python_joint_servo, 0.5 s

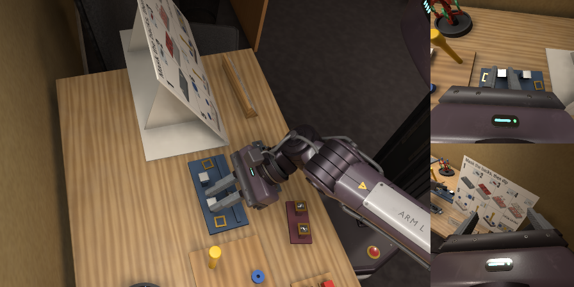R joints -27 65 54 140 -57 -2 -110, 467 -261 1169, 80 44 -41, 58 -73 36, 110. L joints 45 59 -70 117 -28 -64 -69, 552 220 905, 75 15 -65, 19 -98 0, 23. Torso joints 738. Base. Camera 626 519 1607, -11 -52 -85, -99 9 7
right.servo_j([-0.470, 1.126, 0.945, 2.443, -0.995, -0.035, -1.913])
right.gripper.move(0.110)
left.servo_j([0.794, 1.028, -1.215, 2.036, -0.495, -1.123, -1.211])
left.gripper.move(0.023)
torso.move(0.738)
base.move(0.000, 0.000, 0.000)

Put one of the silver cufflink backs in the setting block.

right.servo_j([-0.470, 1.127, 0.944, 2.443, -0.994, -0.035, -1.913])
left.servo_j([0.794, 1.026, -1.216, 2.034, -0.494, -1.123, -1.213])
left.gripper.move(0.018)
